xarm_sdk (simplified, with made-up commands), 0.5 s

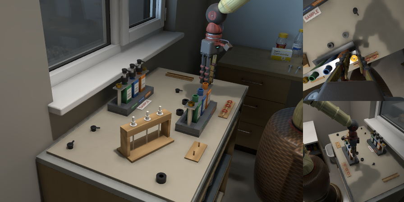R 463 108 157, 0 0 -100, -2 -100 0, 29. Base. Camera -242 1075 655, 66 -59 -47, -66 -75 3
arm.set_servo_cartesian([462.5, 108.4, 157.0, 179.9, 0.2, -1.1])
arm.set_gripper_position(185)
base.move(0.0, 0.0, 0.0)

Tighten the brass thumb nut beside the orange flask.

arm.set_servo_cartesian([461.7, 108.0, 157.7, 180.0, 0.1, 41.4])
arm.set_gripper_position(89)
base.move(0.0, -0.1, 0.0)
